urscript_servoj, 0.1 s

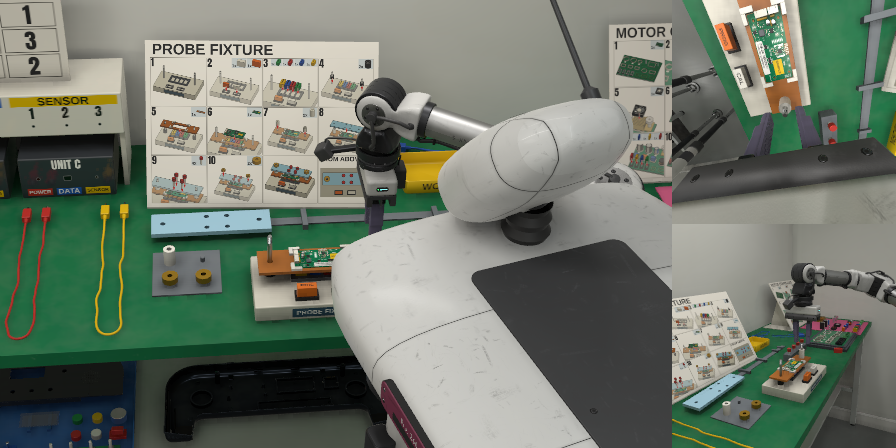R joints 66 106 -77 109 -70 96 -29, 681 -62 124, 0 1 -100, 97 -25 0, 32. Torso joints 505. Camera -642 568 1205, 74 -32 -60, -37 -93 3
servoj([1.1487, 1.8583, -1.3428, 1.9084, -1.2175, 1.6789, -0.5016])
rq_move(181)
set_torso([0.505])

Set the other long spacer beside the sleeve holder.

servoj([1.1496, 1.8459, -1.3611, 1.9212, -1.2348, 1.6646, -0.4966])
